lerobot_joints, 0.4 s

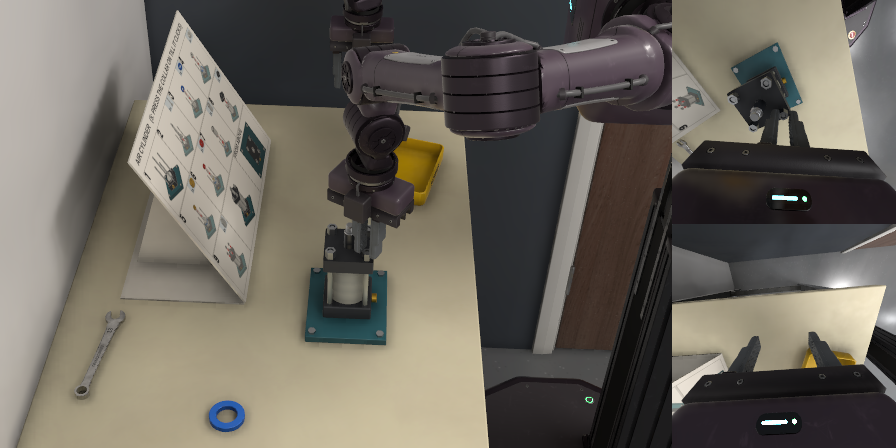R joints 98 62 -124 103 -63 -2 -140, 435 -327 946, 0 0 -100, -100 0 0, 69. L joints 110 42 -128 116 -62 3 -139, 412 185 1002, 0 0 -100, -87 50 0, 14. Torso joints 850. Base. Camera 424 1305 1995, 2 -76 -65, -100 -4 2
{"right_j1.pos": 98.0, "right_j2.pos": 61.6, "right_j3.pos": -123.9, "right_j4.pos": 103.2, "right_j5.pos": -62.7, "right_j6.pos": -2.4, "right_j7.pos": -140.2, "right_grip.pos": 63, "left_j1.pos": 109.8, "left_j2.pos": 41.6, "left_j3.pos": -127.6, "left_j4.pos": 116.4, "left_j5.pos": -62.2, "left_j6.pos": 2.8, "left_j7.pos": -139.5, "left_grip.pos": 13, "t1.pos": 850.3, "forward.pos": 0.0, "left.pos": 0.0, "turn_left.pos": 0.0}

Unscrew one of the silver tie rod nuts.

{"right_j1.pos": 98.1, "right_j2.pos": 61.6, "right_j3.pos": -123.9, "right_j4.pos": 103.3, "right_j5.pos": -62.7, "right_j6.pos": -2.4, "right_j7.pos": -140.2, "right_grip.pos": 63, "left_j1.pos": 110.4, "left_j2.pos": 41.9, "left_j3.pos": -127.3, "left_j4.pos": 116.7, "left_j5.pos": -62.4, "left_j6.pos": 3.0, "left_j7.pos": -139.4, "left_grip.pos": 20, "t1.pos": 850.3, "forward.pos": -0.1, "left.pos": -0.1, "turn_left.pos": 0.0}
